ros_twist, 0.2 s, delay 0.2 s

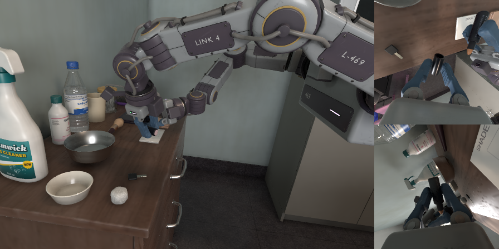R 547 1 82, 78 59 -19, -29 8 -95, 17. L 507 93 95, -13 -35 -93, -37 -85 38, 18. Camera 381 598 322, 6 -92 -38, -99 -10 9

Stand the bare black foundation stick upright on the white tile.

right_twist: {linear: {x: -0.004, y: -0.027, z: -0.003}, angular: {x: 0.45, y: 0.54, z: -0.15}}
right_gripper: {position: 0.000}
left_twist: {linear: {x: 0.057, y: 0.091, z: -0.009}, angular: {x: 0.19, y: -0.24, z: 0.30}}
left_gripper: {position: 0.000}
